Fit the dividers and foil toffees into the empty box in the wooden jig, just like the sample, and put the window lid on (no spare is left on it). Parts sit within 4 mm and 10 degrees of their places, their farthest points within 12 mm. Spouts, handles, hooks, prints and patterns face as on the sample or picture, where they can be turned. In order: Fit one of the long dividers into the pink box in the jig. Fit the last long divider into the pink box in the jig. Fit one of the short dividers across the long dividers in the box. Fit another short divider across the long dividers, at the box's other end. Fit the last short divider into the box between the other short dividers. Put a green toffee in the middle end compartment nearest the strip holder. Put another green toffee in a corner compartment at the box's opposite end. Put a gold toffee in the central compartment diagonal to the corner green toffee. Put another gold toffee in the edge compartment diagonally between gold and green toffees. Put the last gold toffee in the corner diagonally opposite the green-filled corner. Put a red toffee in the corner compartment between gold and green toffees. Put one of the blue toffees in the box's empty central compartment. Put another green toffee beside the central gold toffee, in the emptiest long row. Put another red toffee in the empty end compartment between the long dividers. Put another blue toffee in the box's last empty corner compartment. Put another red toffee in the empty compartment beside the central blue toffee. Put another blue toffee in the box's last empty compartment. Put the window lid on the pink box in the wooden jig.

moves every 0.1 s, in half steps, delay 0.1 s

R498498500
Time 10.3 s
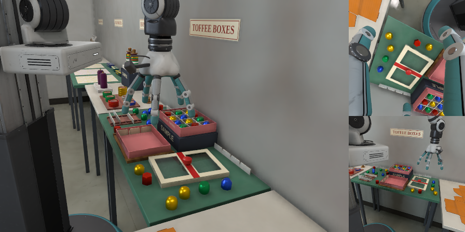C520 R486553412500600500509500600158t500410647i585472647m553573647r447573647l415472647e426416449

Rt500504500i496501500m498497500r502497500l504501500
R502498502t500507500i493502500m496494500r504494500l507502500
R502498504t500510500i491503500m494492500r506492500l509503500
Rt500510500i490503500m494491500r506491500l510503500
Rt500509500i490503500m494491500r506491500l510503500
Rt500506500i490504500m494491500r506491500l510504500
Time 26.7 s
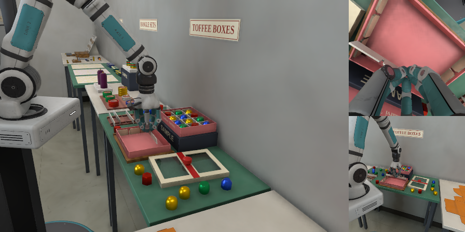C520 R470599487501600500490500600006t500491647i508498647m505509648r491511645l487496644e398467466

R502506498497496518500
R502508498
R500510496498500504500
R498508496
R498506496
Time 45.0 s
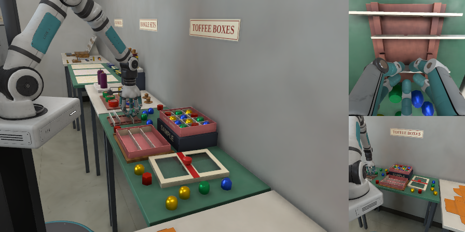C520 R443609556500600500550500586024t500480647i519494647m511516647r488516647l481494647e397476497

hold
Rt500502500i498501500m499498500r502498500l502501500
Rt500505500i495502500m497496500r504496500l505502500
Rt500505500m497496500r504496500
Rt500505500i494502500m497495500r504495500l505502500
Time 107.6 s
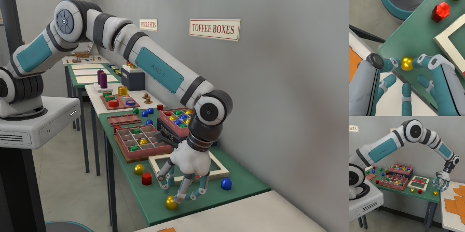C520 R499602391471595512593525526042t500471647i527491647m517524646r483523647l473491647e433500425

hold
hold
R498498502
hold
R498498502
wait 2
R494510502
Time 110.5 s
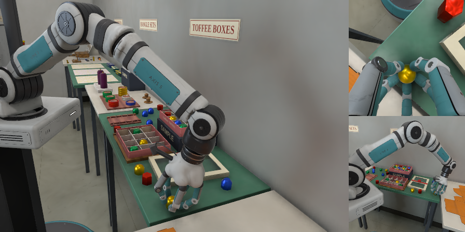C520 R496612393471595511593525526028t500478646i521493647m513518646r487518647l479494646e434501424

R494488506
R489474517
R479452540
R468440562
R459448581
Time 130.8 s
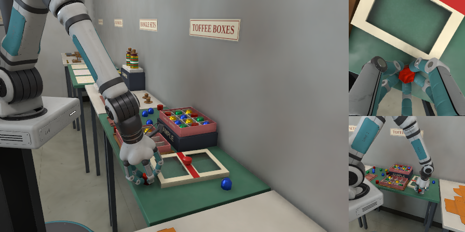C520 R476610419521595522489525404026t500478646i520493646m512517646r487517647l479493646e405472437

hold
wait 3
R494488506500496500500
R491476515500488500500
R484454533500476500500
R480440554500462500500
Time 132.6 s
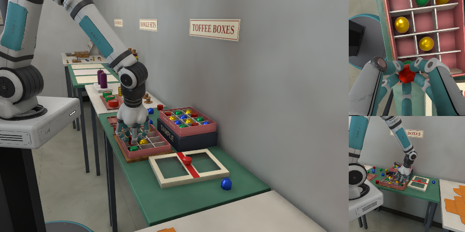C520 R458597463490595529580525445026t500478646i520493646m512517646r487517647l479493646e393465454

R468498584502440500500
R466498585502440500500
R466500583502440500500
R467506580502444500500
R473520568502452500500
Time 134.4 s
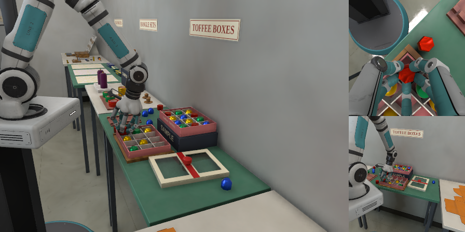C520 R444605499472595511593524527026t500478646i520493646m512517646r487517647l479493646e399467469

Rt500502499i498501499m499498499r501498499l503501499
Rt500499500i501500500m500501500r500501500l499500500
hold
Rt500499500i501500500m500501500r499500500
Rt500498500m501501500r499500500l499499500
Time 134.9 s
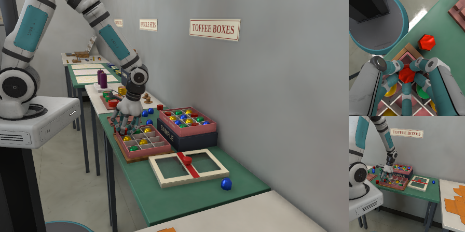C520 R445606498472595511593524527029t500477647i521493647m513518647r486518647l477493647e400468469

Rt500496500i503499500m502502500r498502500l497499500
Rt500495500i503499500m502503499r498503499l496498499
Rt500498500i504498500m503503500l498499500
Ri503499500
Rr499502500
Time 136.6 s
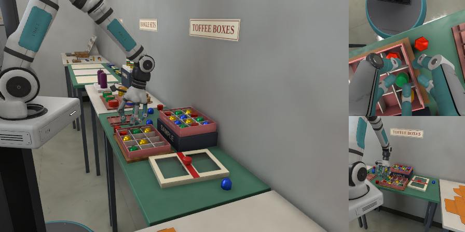C520 R450599508476596490570525567042t500471647i527491647m517523647r483523646l472491647e400469476

R515498537493444490500
R515498537495444490500
R515498537497446492500
R514498535497446490500
R516498535499444490500
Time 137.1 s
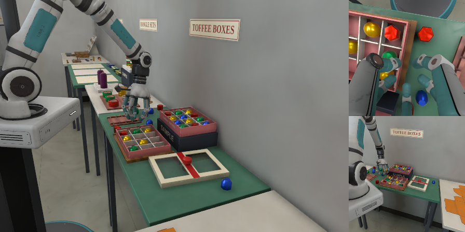C520 R455599518493597476528525593042t500471647i527491647m517523647r483523646l472491647e400471484

R514498535499444490500
R514500535499446490500
R514500533501444490500
R514498533503444490500
R514496533505446490500
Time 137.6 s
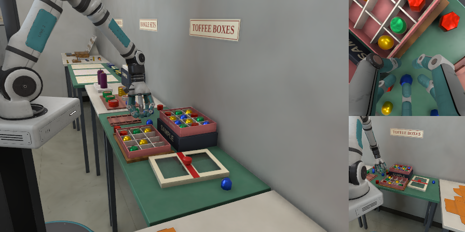C520 R460599528515596478479525594042t500471647i527491647m517523647r483523646l472491647e397472488

R516498533505446490500
R514502527503452492500
R511506521504462494500
R507510514504474496500
R502512506504486498500
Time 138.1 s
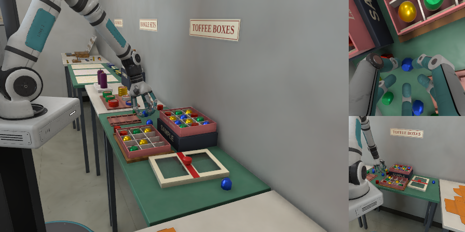C520 R465601537529595491443525578042t500471647i527491647m517523647r483523646l472491647e396471488

hold
hold
R498498498
hold
R500502500
R502512500500502500500
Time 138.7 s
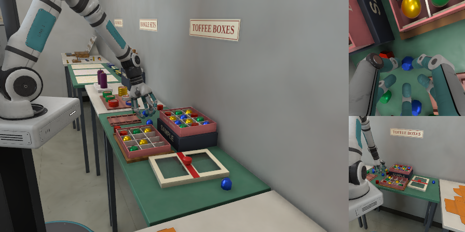C520 R465602537529595493440524576042t500471647i527491647m517523647r483523646l472491647e396471488

R506524498500504500500
R510534497
R510536495500502498500
R508526495
R504516496
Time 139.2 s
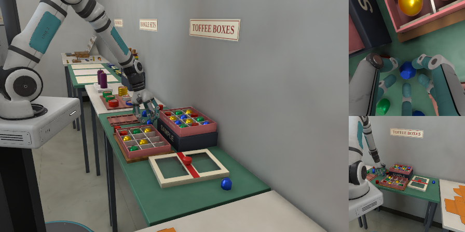C520 R467609537529595492441525577042t500471647i527491647m517523647r483523646l472491647e400475492

hold
R500500500500500500500
hold
R498498498t500503500i496501500m498497500r502498500l504501500
Rt500507500i493502500m496495500r504495500l507502500
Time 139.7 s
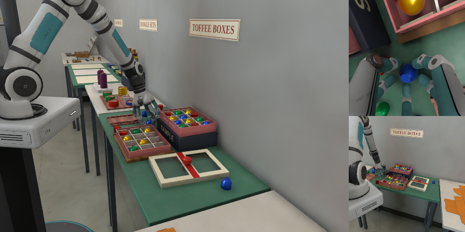C520 R468612537530595492442525577042t500471647i527491647m517523647r483523646l472491647e402476493

Rt500510500i490503500m494492500r506492500l510503500
Rt500511500i494502500m494492500r507491500l506502500
Rt500501500i498501499m499499499r501499500l502501499
Rt500503497i493502496m496495496r503496496l507502496
Rt500507495i489504493m493491493r506492493l512504493
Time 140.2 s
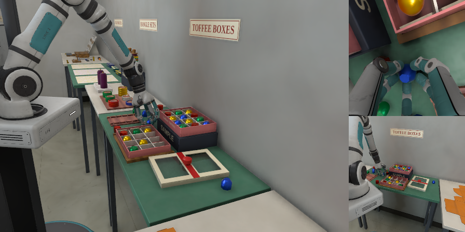C520 R468611537530595492442525577031t500477648i522493648m514519648r486519648l477493648e402476493

Rt500507496i489503494
Ri490503495m494492495r505493496l511503495
Ri491503496l510503495
hold
hold
R497488492
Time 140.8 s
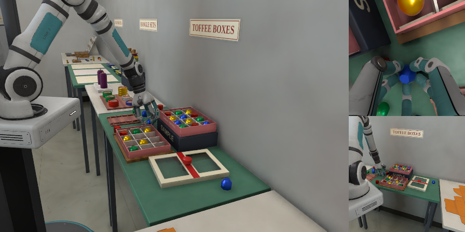C520 R468612537530595492442525577029t500477646i521493647m514519646r486518646l478493647e402476493

R497474480500502500500
R493452452500504500500
R487438427500504500500
R485446405500506500500
R485468395500508500500
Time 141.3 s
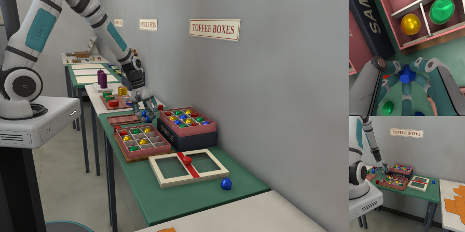C520 R466603527529595491443525579029t500477646i521493647m514519646r486518646l478493647e396470484

R485488391500508500500
R485498393498506500500
R485512403498506500500
R488524417500506500500
R492526444
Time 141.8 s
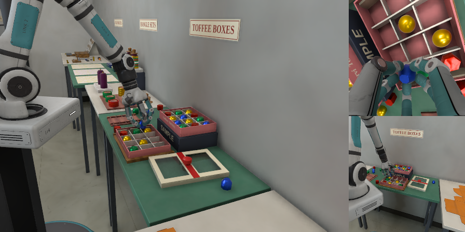C520 R463600499529595490448525582029t500477646i521493647m514519646r486518646l478493647e387464470

R494518470
R495510488498502500500
hold
hold
hold
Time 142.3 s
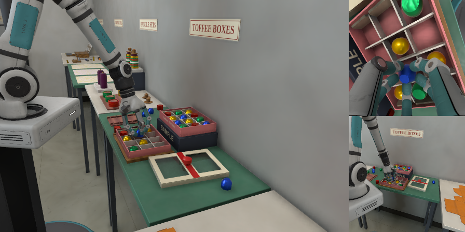C520 R461605491528595489450525583029t500477646i521493647m514519646r486518646l478493647e389464469

R500502500
R502508500t500505498i493502497m496494497r504495497l507502497
Rt500502499i498501499m499498499r501498499l503501499
Rt500499500i501500500m500501500r500501500l499500500
hold
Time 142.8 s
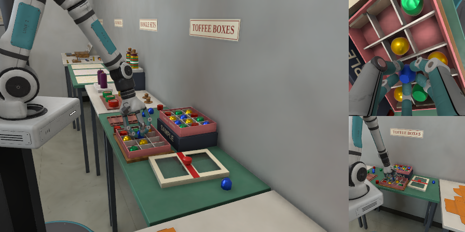C520 R462606491528595489450525583031t500477647i522493647m514519647r486519646l477493647e390465470

R498498498t500499500i501500500m500501500r500501500
Rt500499500m501501500r499500500l499500500
Rt500497500i503499500m502502500r498502500l497499500
hold
Ri503499500
Rr500501500
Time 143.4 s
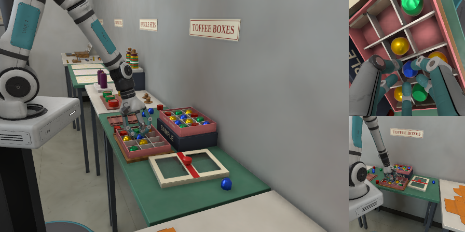C520 R462606491528595489450525583037t500474647i524493647m516522647r484521647l475492647e390465470

hold
hold
R496488504
R495476516t500499500i501499500m500501500r499501500
R491466539t500498500i502499499m501501500l499499499
R484466563
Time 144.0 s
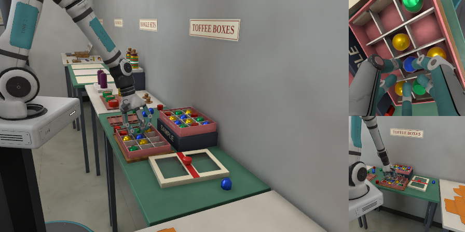C520 R461603494528595489450525583039t500473647i526492647m516522647r484522647l474492647e388464469

R480478584r499501500
R478492596
R477498600
R477498600
R477498600
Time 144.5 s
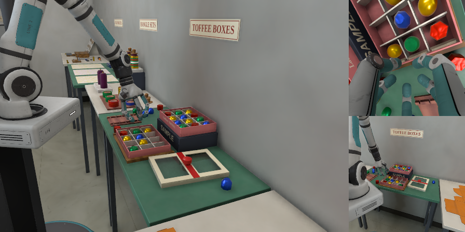C520 R456599519529595488450525583042t500471647i528491646m517523647r483523647l473491646e387465476

R477500602
R477500602
R477498600
R477498600
R477498600
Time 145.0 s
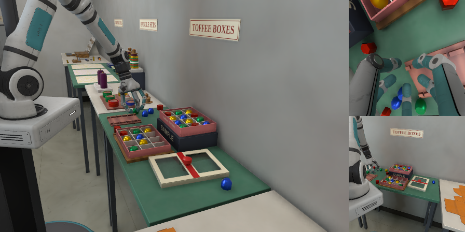C520 R450599547528595488450525583042t500471647i528491646m517523647r483523647l473491646e390470490

R477498600
R479498598
R480498588
R483500573
R489504547
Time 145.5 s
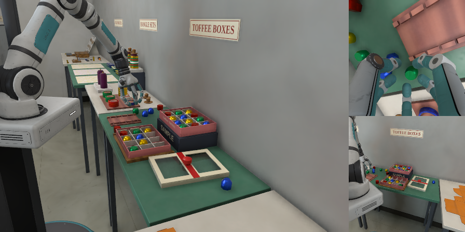C520 R444599572528595488450525583042t500471647i528491646m517523647r483523647l473491646e390478505

R494508522
R498506506
R500502500
hold
hold
R502510498
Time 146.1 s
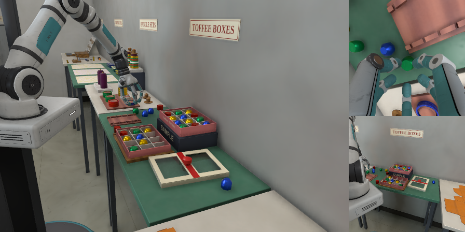C520 R443600579528595489450525583042t500471647i528491646m517523647r483523647l473491646e391482510

R506524496
R510534495
R512536495
R508528495
R504516496
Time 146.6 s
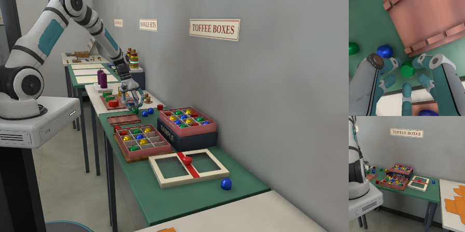C520 R445607578528595489450525583042t500471647i528491646m517523647r483523647l473491646e393485512

R502506496
R500500498
hold
Rt500502500i499500500m498498500r501499500l501501500
Rt500506500i496501500m496495500r503496500l504502500
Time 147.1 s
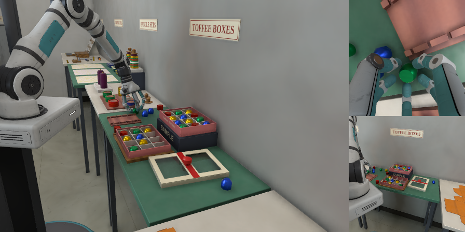C520 R445610578528595489450525583042t500471647i528491646m517523647r483523647l473491646e394486513

Rt500509500i493502500m494493500r505493500l507503500
Rt500511500i490503500m495494500r507491500l510503500
Rt500503499i490503500m498497499r503496499l507502500
Rt500499499i495501500m500499499r501499499l501500500
Rt500506497i497501497m496493496r503495497l504501497
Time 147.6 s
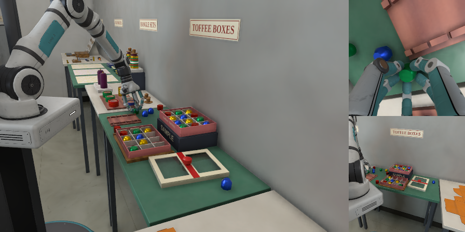C520 R445610578528595489450525583029t500478648i521493648m513519648r487518648l479493648e394486513

Rt500510496i493503495m493490495r506491495l509503495
Rt500509497r506492496
hold
Rr506492496
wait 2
R500488496i492503496l509502496
R503476488m493491495r506491495
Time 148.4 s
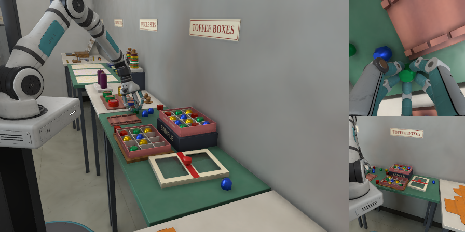C520 R445610578528595489450525583026t500479647i521493646m513518647r487517647l479494646e394486513

R510452467
R518438443
R527446420
R532466406
R535484399
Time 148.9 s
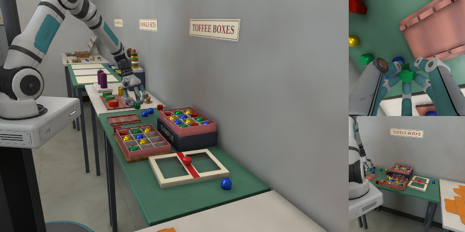C520 R449598567528595489450524583026t500479647i521493646m512518647r487517647l479494647e392477502

R537494397
R535498395
R535498395
R535498397
R535498397
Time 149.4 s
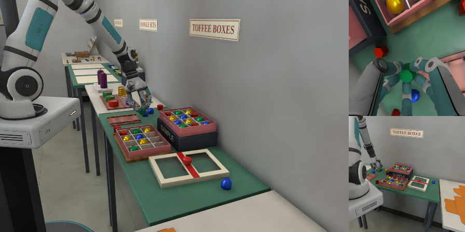C520 R459597539528595489450524583026t500479647i521493646m512518647r487517647l479494647e392470487

R535498397
R535498397l510503495
R535498397
R535500395
R533500398
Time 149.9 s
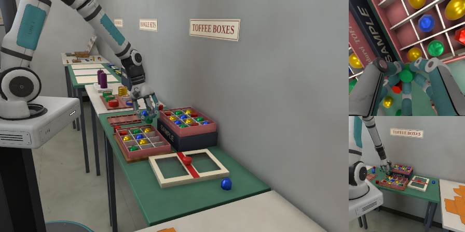C520 R470597511528595489450524583026t500479647i521493646m512518647r487517647l479494646e392466475

R531506402
R528520416
R521534432
R513530461
R505520484
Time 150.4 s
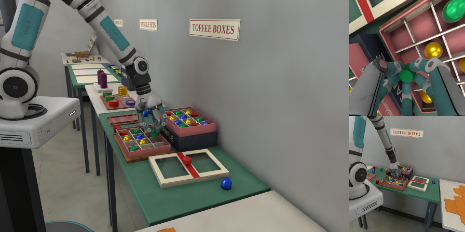C520 R478601487528595489450524583026t500479647i521493646m512518647r487517647l479494646e396466469

R500508496
hold
hold
R498504498i491502495m493492496
R498510500t500506498i493502497m495494497r505493497l507503497
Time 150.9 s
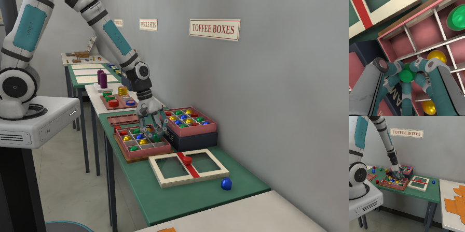C520 R479604485528595489450525583026t500479647i521493646m512518647r487517647l479494646e399467469

Rt500502499i498501499m498498499r502498499l503501499
Rt500499500i501500500m500500499r500501500l499500500
R498498498m500501500
Rt500499500i501500500m500501500r499500500l499499500
Rt500499500i501500500m501501500r499500500l499499500
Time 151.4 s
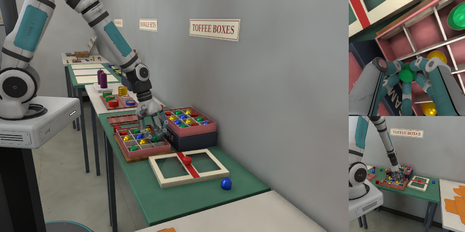C520 R479606485528595489450525583029t500478647i522493647m513519647r487519647l479493647e400468469

Rt500497500i503499500m502502500r498502500l496499500
Rt500495499i505498500m503504499r497504499l493498500
Ri504499500m502503499r498504499l493498500
Ri502499500l493498500
Rm501500500l499499500
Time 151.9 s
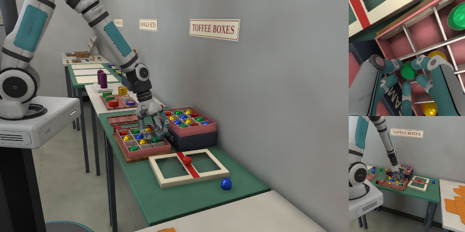C520 R479606485528595489450525583037t500473647i526492647m515522647r484521647l474492646e400468469

Rl502500500
hold
hold
R494488502500498500500
R485476509498496502500t500499500i501500500m501501500r499501500l499500500
